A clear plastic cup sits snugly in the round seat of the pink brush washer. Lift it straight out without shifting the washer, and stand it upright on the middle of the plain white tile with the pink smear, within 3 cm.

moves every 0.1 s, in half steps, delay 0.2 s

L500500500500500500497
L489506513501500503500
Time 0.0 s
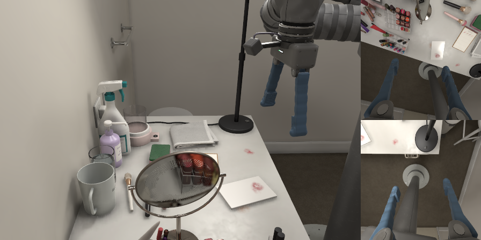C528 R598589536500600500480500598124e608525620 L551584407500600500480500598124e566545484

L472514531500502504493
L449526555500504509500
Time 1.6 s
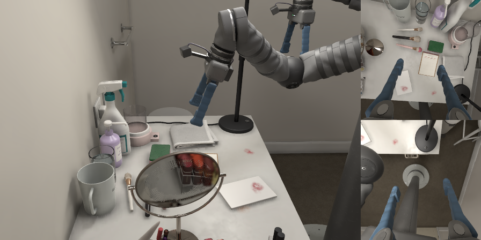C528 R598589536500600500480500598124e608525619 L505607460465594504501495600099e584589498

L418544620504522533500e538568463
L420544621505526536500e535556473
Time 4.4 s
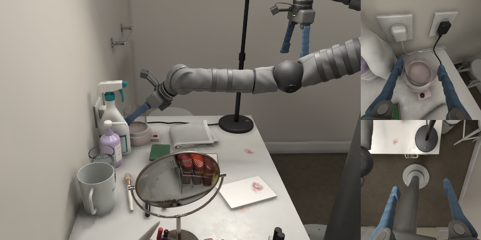C528 R598589536500600500480500598124e608525619 L453639517432567530541500591099e581590491

hold
hold
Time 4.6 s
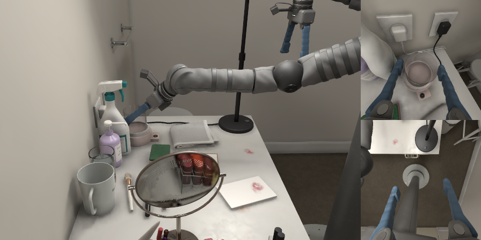C528 R598589536500600500480500598124e608525620 L453639517432567530541500591099e581590491

hold
hold
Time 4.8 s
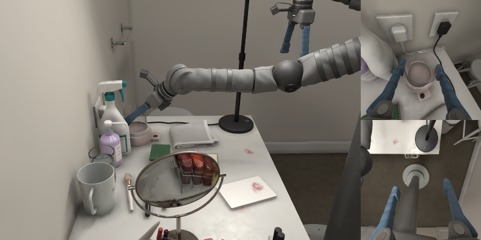C528 R598589536500600500480500598124e608525620 L453639517432567530541500591083e581589491

L500502500
L503510499
L503518499
L503524499495500502500
L504528497487500505500
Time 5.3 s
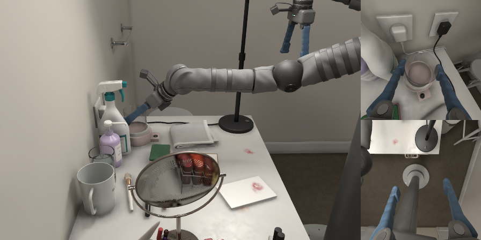C528 R598589536500600500480500598124e608525620 L453639517432567530541500591083e580589491

L503526499476500508500
L504524500468500511500
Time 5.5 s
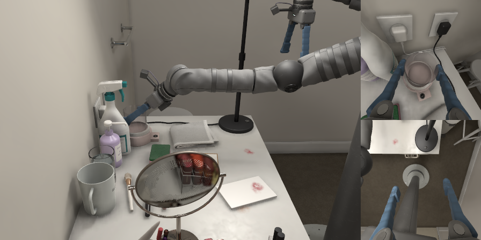C528 R598589536500600500480500598124e608525620 L453639517431566530541501591083e581589491

L508520506459498516500e526522524
L508516511454500518500
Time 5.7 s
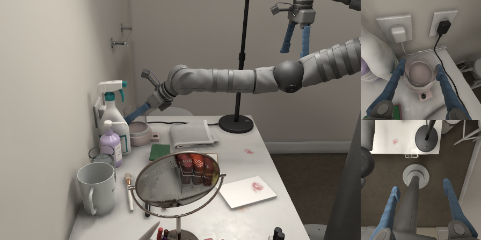C528 R598589536500600500480500598124e608525620 L453639517430566527541506591083e581590491

L510516511454500518500
L511514514457500515500
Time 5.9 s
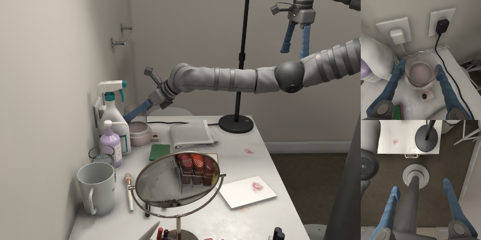C528 R598589537500600500480500598124e608525620 L454638518427565521540516590084e583591494

L509516513463500511500
L510518511471500510500
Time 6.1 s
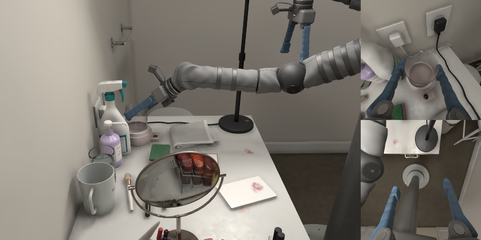C528 R598589536500600500480500598124e608525619 L454638519424563513539528588084e585593496

L507516508
L506512505
